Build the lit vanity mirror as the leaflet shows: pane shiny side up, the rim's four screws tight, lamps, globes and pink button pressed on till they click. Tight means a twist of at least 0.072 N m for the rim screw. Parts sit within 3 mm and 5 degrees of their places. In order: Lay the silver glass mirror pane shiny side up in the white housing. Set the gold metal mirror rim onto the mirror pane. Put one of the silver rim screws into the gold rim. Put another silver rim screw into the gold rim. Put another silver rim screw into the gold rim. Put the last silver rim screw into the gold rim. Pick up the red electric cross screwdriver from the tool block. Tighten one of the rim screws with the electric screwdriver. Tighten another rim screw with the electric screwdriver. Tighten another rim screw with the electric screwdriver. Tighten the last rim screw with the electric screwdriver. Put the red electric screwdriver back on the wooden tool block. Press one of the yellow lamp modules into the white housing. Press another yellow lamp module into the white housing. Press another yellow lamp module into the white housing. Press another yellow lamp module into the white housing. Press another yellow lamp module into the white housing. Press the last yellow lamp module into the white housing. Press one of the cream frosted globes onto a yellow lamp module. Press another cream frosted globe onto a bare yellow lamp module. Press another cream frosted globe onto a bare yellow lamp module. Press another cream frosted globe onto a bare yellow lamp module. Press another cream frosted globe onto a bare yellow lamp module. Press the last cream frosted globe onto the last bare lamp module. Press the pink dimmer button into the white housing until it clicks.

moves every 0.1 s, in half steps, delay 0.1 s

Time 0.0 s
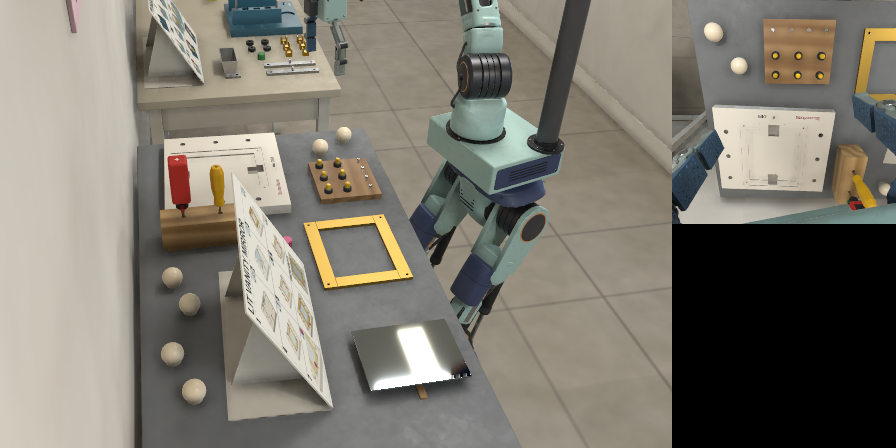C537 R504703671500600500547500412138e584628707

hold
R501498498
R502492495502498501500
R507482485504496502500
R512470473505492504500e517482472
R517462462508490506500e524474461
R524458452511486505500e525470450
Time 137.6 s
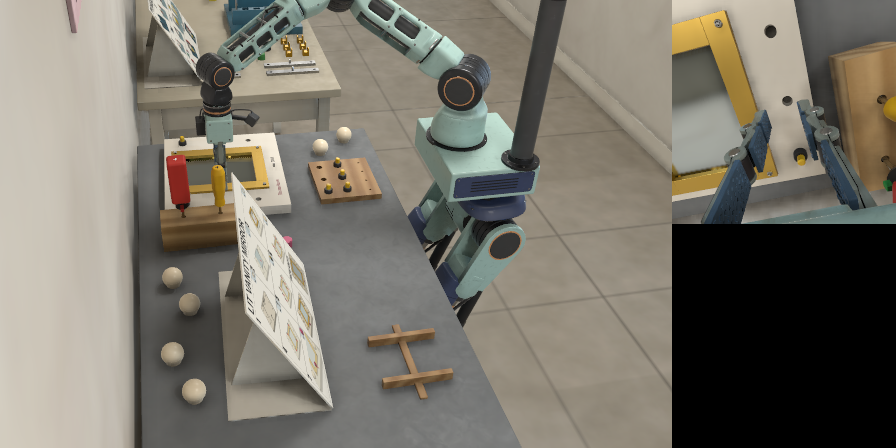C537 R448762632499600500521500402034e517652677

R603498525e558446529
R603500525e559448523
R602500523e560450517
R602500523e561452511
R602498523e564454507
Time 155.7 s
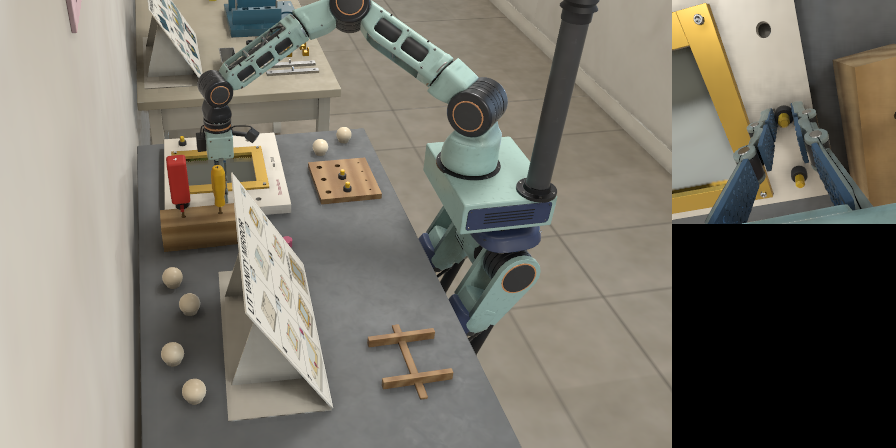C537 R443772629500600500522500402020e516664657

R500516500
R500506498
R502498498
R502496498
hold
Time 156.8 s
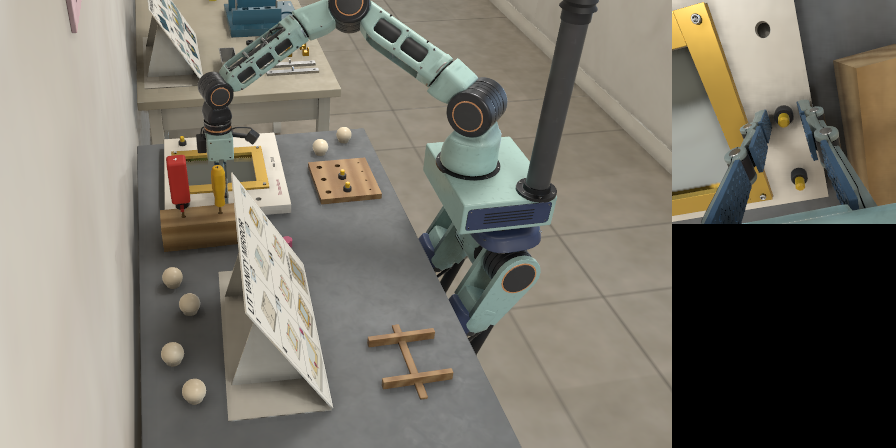C537 R443773629500600500522500402035e517663657

hold
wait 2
R500482500
R502464500
R504450501e516480504
R512450504
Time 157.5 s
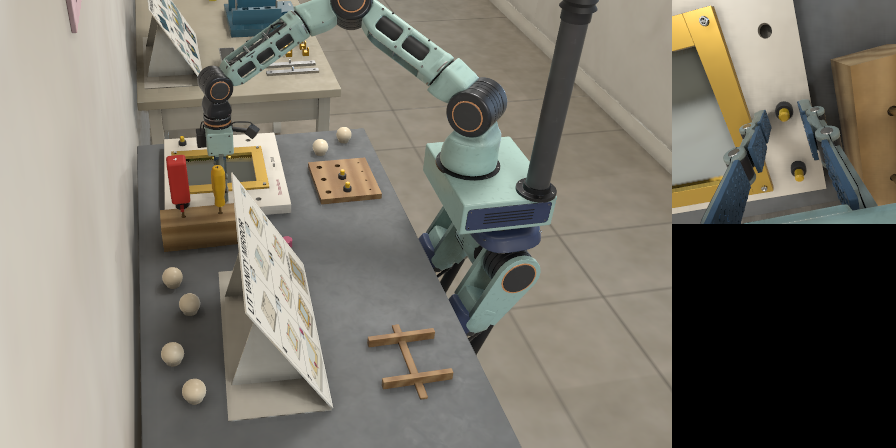C537 R443766629500600500522500402035e519660657

R543466521
R576484533
R593496544
R597498544e571452537
R601500545e574456535
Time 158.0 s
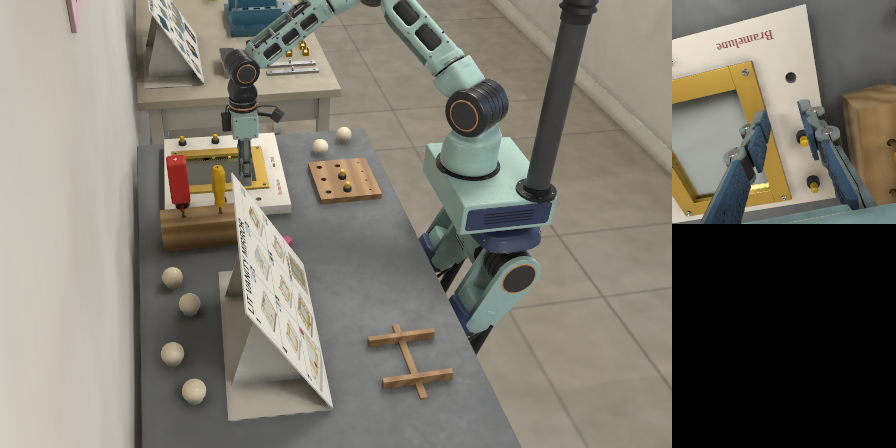C537 R462762638499600500522501402035e534647664

R601500545e575458525
R597500542e572460517
R599500545e575462513
R597500544e574466507
R599500545e576468503
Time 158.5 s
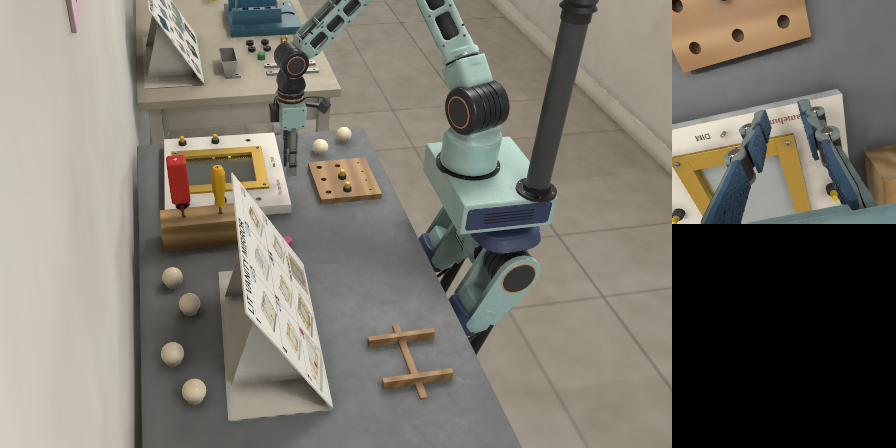C537 R489762651499600500522500402035e555635669

R599498545
R597500544
R591504542
R582506536e557484496
R555518524
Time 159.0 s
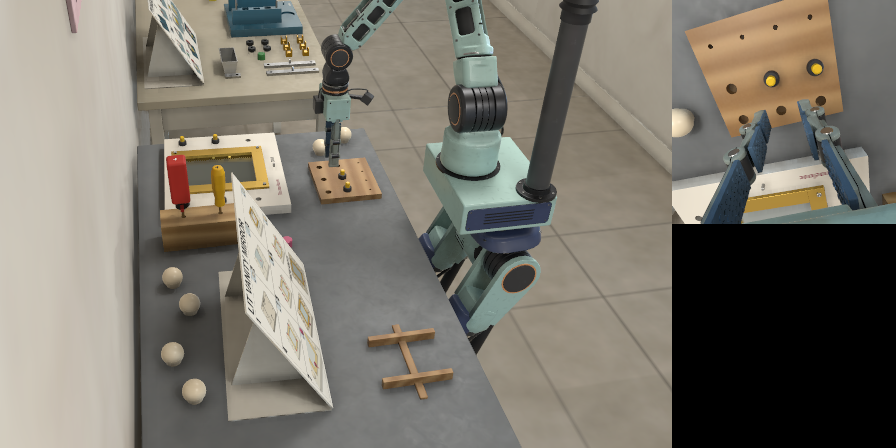C537 R514762662499600500522500402035e575628667

R526528514
R507520505
hold
hold
R500500500
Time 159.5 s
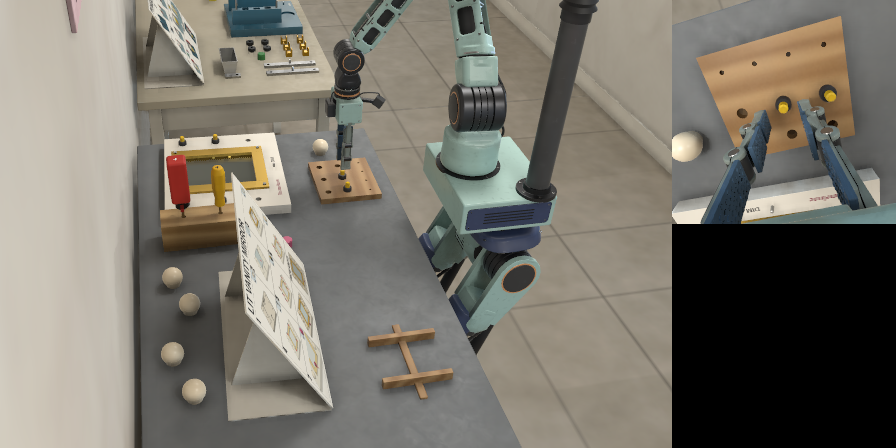C537 R518766664500600500522500402036e575629669

hold
hold
R500516500
R498530500
R498536500
R500534500
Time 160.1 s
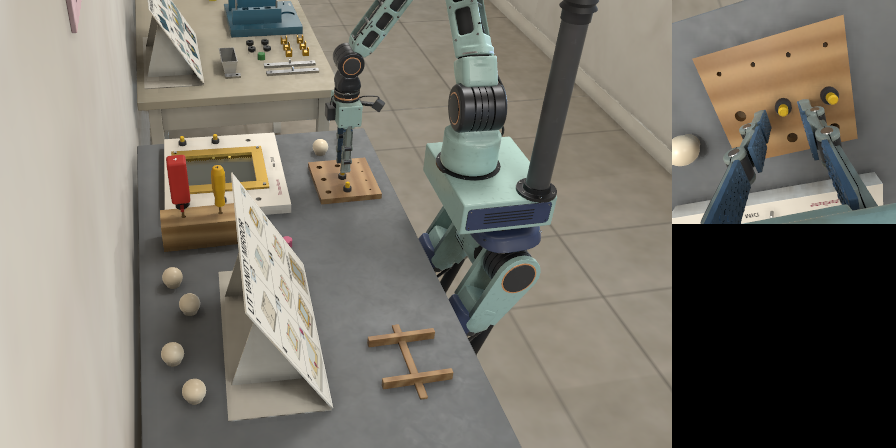C537 R518770664500600500522500402035e571631671

R500528500
R500522500
R500512500
hold
hold
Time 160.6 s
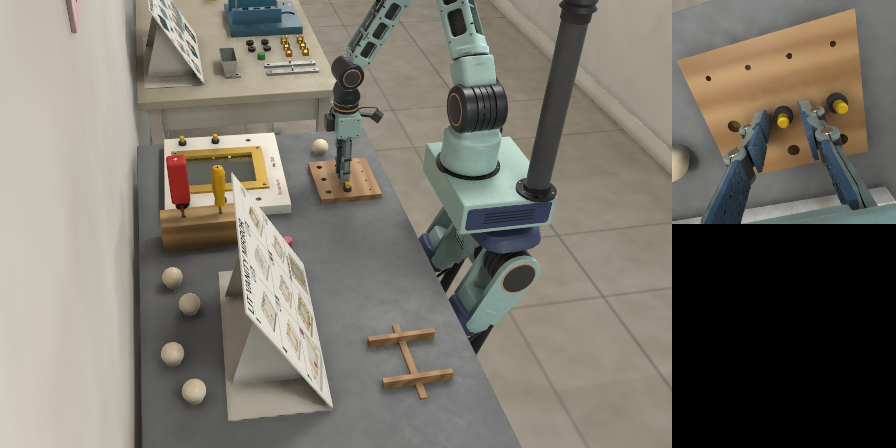C537 R518776664500600500522500402035e567634673

R500498500500500500464
hold
R500500500
hold
hold
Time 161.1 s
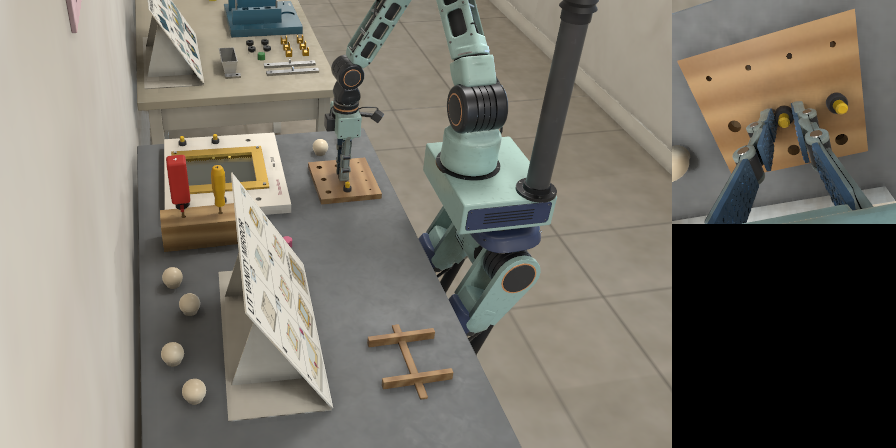C537 R518776664500600500522500402021e567633673

hold
hold
hold
R500484500
R498466502
R487456508e527488492
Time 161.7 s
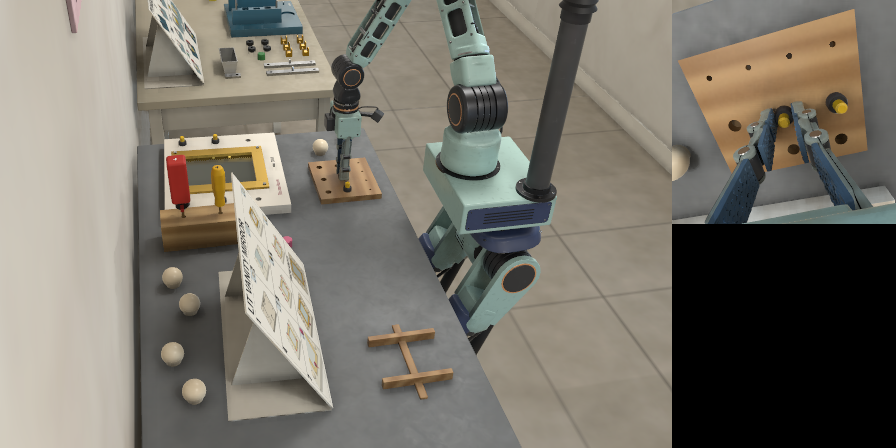C537 R518773664500600500522500402020e570631671

R469458520e520500503
R442472538e495520523
R418486553e470538538
R406494559e457546542
R406494559e454546536
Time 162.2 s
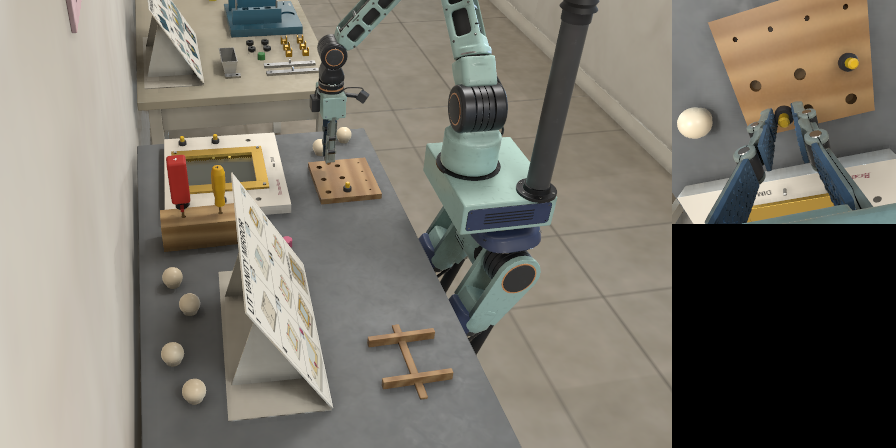C537 R503766673501600499522499402020e567638678

R406492559e451548529
R406492559e450550525
R408492559e446552520
R408492559e443554516
R406494561
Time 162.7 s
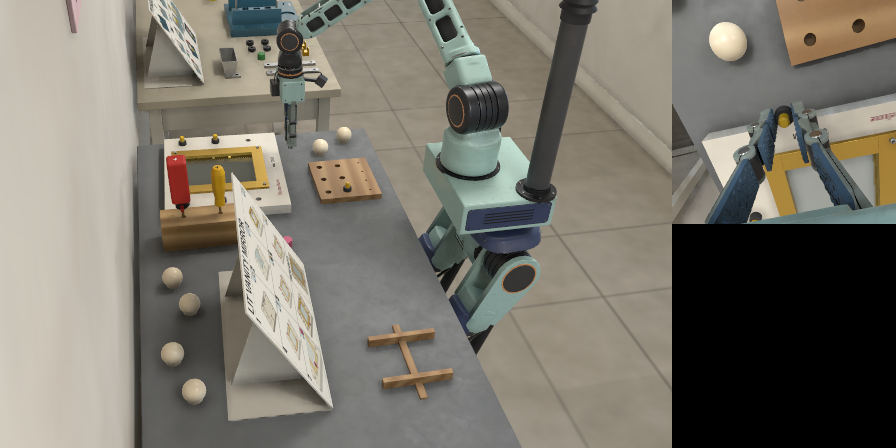C537 R477763689501600499522499402020e553653685

R406494561
R408494559
R418500553
R444514536
R473526516
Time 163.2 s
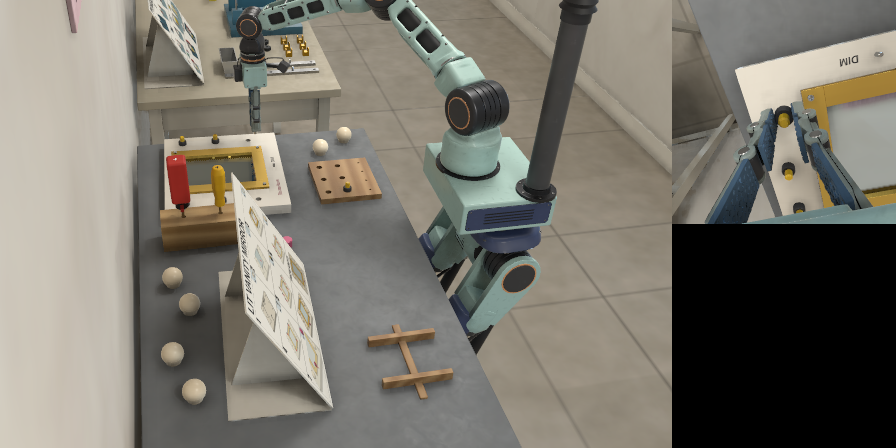C537 R454763704501600499522499402020e535670684

R491520507
hold
hold
hold
hold
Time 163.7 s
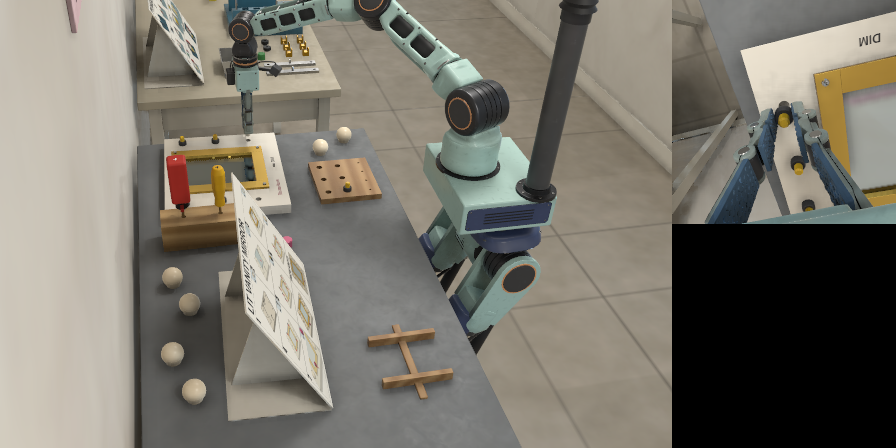C537 R452766705500600500522500402020e534671684

R500514500
R500528500
R498532500
R498528500500502500500
R500526500e497520508
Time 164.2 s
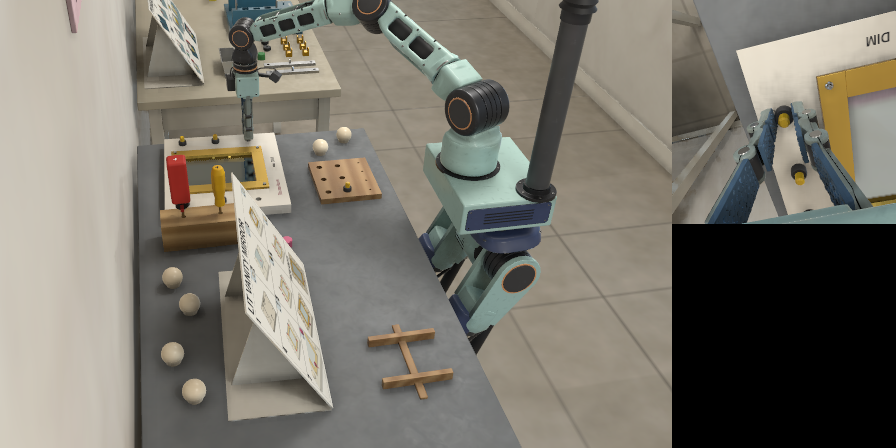C537 R452772705500600500521500402020e533674684

R500528500
R500526500
R500516500
R500508500
R500498500
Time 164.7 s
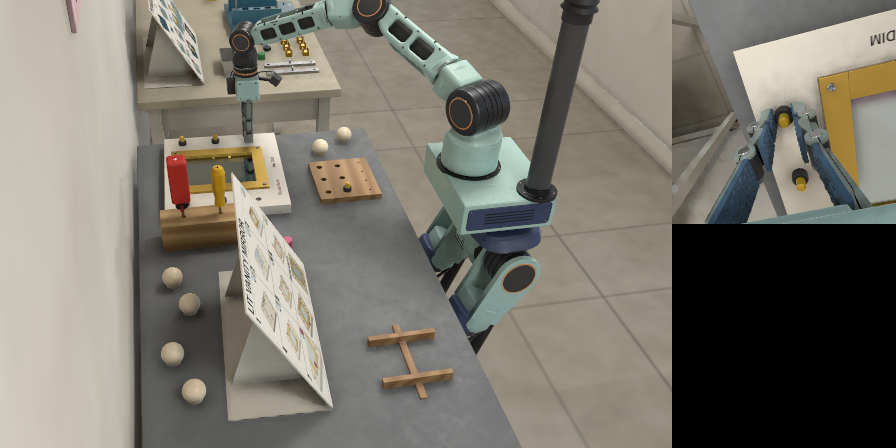C537 R452773705500600500521500402020e533676685

R500496500
hold
hold
R500498500500500500514
R500500500
hold
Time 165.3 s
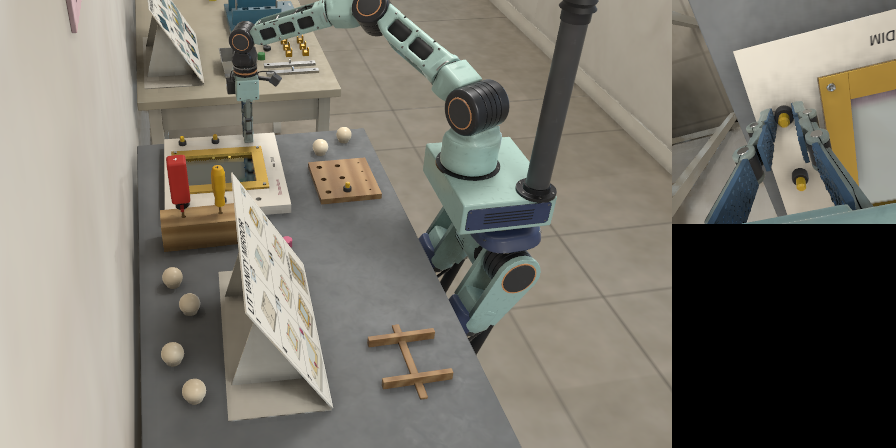C537 R452773705500600500521500402031e533675685

hold
hold
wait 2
R500484500
R500466500
R502454500
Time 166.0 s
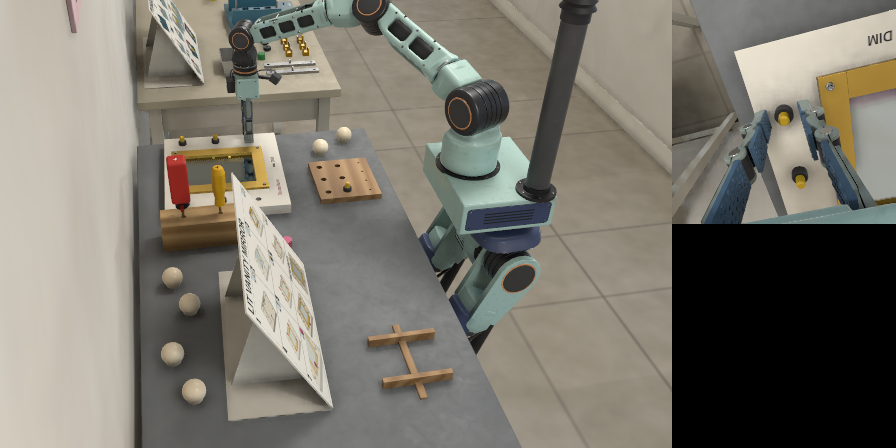C537 R452770705500600500521500402034e533674684

R507454495
R530464474
R558480452
R573492440e564434505
R576496436
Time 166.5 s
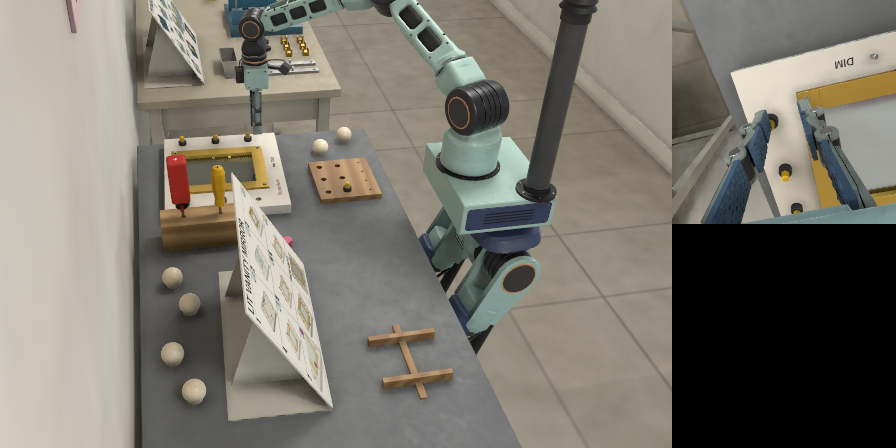C537 R463762696500600501521501402034e544659684

R578500435
R581500431
R579498433
R578498435e548452479
R578500435e546456478
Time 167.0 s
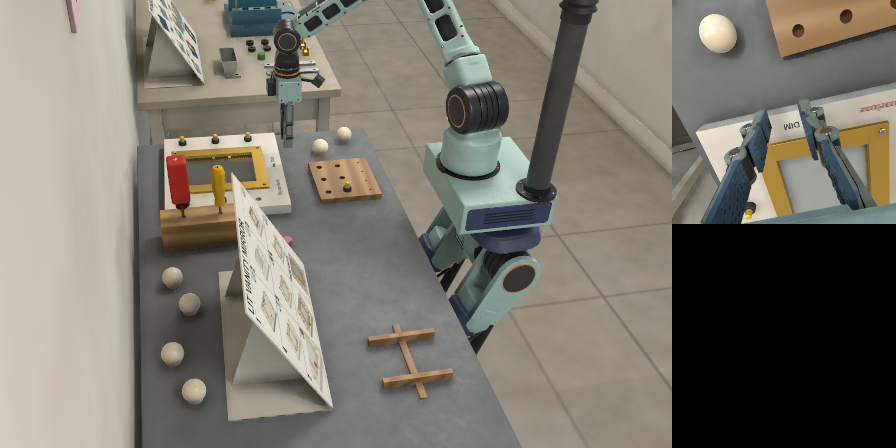C537 R484761679499600501521501402034e558643679

R581500433
R578500435
R578500435
R578500435
R576498434e537462457
